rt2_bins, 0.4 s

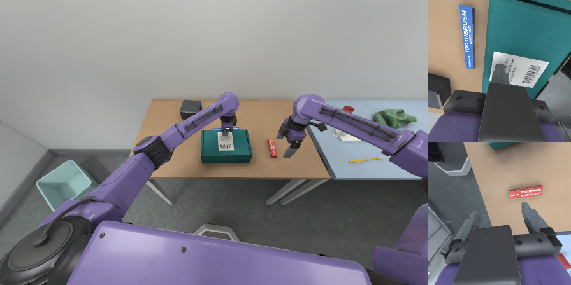R 516 -245 156, -7 -1 -100, 99 13 -7, 94. L 598 18 98, 6 1 -100, -98 -17 -6, 0. Base. Camera 121 10 676, 58 8 -81, 14 -99 0

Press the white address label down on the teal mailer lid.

0 128 128 128 128 128 128 0 128 128 136 129 128 128 255 128 128 128
